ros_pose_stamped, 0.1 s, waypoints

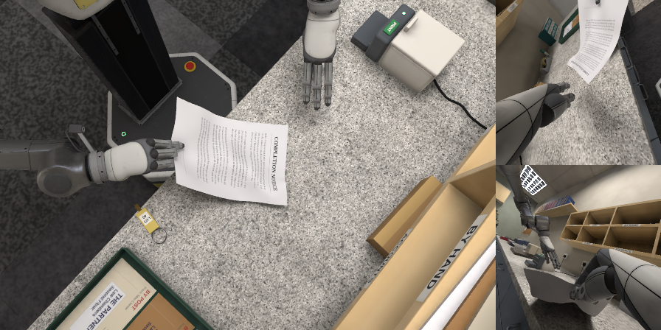R 351 -160 116, 33 65 -68, 56 44 70, 0, tips 17 43 136, 19 55 136, 7 48 68, -11 47 60. L 446 213 86, 13 24 -96, -54 83 13, 40, tips 30 -105 101, 29 -155 104, 5 -166 110, -19 -157 105. Camera 623 -233 953, -15 17 -97, 75 66 -1
right_pose: {position: {x: 0.3513, y: -0.1599, z: 0.1158}, orientation: {x: 0.346, y: 0.849, z: 0.397, w: 0.032}}
right_gripper: {position: 0.0000}
right_thumb: {thumb_x: 0.0172, thumb_y: 0.0432, thumb_z: 0.1357}
right_index: {index_x: 0.0191, index_y: 0.0554, index_z: 0.1356}
right_middle: {middle_x: 0.0066, middle_y: 0.0482, middle_z: 0.0682}
right_ring: {ring_x: -0.0107, ring_y: 0.0471, ring_z: 0.0601}
left_pose: {position: {x: 0.4458, y: 0.2134, z: 0.0859}, orientation: {x: -0.275, y: 0.951, z: 0.098, w: 0.099}}
left_gripper: {position: 0.0397}
left_thumb: {thumb_x: 0.0304, thumb_y: -0.1045, thumb_z: 0.1012}
left_index: {index_x: 0.0292, index_y: -0.1553, index_z: 0.1044}
left_middle: {middle_x: 0.0046, middle_y: -0.1656, middle_z: 0.1102}
left_ring: {ring_x: -0.0189, ring_y: -0.1568, ring_z: 0.1052}

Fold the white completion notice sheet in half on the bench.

right_pose: {position: {x: 0.3519, y: -0.1603, z: 0.1154}, orientation: {x: 0.349, y: 0.851, z: 0.393, w: 0.028}}
right_gripper: {position: 0.0001}
right_thumb: {thumb_x: 0.0200, thumb_y: 0.0609, thumb_z: 0.1299}
right_index: {index_x: 0.0199, index_y: 0.0408, index_z: 0.1296}
right_middle: {middle_x: 0.0066, middle_y: 0.0482, middle_z: 0.0681}
left_pose: {position: {x: 0.4469, y: 0.2126, z: 0.0854}, orientation: {x: -0.277, y: 0.950, z: 0.101, w: 0.098}}
left_gripper: {position: 0.0395}
left_thumb: {thumb_x: 0.0308, thumb_y: -0.1045, thumb_z: 0.1006}
left_index: {index_x: 0.0293, index_y: -0.1550, index_z: 0.1048}
left_middle: {middle_x: 0.0051, middle_y: -0.1646, middle_z: 0.1111}
left_ring: {ring_x: -0.0190, ring_y: -0.1567, ring_z: 0.1053}
